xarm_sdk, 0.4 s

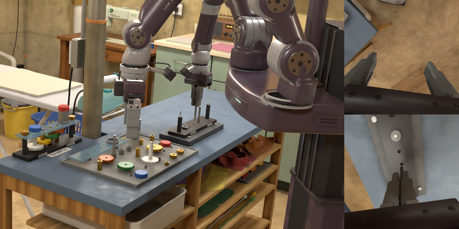R 137 -583 126, 0 1 -100, 79 -61 -1, 7. L 445 192 275, 0 0 -100, 0 100 0, 94. Base. Camera 551 1513 712, -15 -95 -29, -99 13 8
right.set_servo_cartesian([137.2, -582.5, 125.6, -179.3, -0.5, 52.1])
right.set_gripper_position(61)
left.set_servo_cartesian([444.6, 191.7, 275.4, 179.9, -0.1, 180.0])
left.set_gripper_position(850)
base.move(0.0, 0.0, 0.0)

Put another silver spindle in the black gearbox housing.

right.set_servo_cartesian([137.0, -581.9, 113.3, -179.6, -0.4, 52.1])
right.set_gripper_position(4)
left.set_servo_cartesian([444.6, 192.4, 275.2, 180.0, -0.2, 180.0])
base.move(-0.1, 0.0, 0.0)
